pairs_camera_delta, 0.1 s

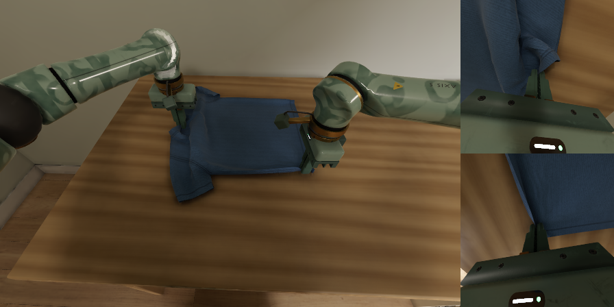R 186 34 476, 0 65 76, -1 -76 65, 2. L -147 -89 581, 1 64 77, -100 -3 4, 2. Base. Head 3 50. Camera 1201, 0 -64 -77

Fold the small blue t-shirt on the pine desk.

R: position x=+1 y=+0 z=-1 rotation rx=-0.2 ry=+0.0 rz=+0.0 grip=-2 | L: position x=-3 y=-2 z=-4 rotation rx=+0.0 ry=-0.1 rz=+0.0 grip=-2 | base forward=+0 left=+0 turn_left=+0.0 | head pan=-0.2 tilt=-0.1
